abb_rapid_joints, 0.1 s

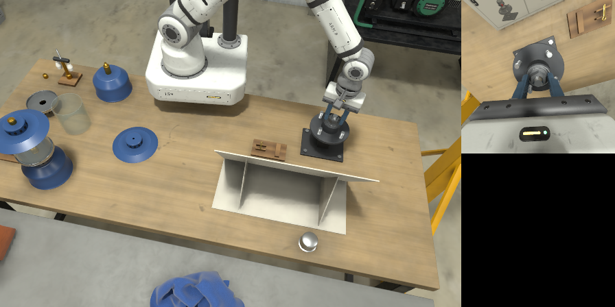R joints -69 37 100 0 43 -88, 258 513 154, 0 0 -100, -39 -92 0, 38. Torso joints 614. Base. Camera 988 190 989, -56 0 -83, -6 100 4
MoveAbsJ [-68.9,36.7,100.3,-0.1,43.0,-88.1], vmax, fine, tool0;
g_MoveTo 38.0;
Set_torso [614.1];
Set_base [0.0,0.0,0.0];

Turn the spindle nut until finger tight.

MoveAbsJ [-68.9,36.7,100.3,-0.1,42.9,-115.6], vmax, fine, tool0;
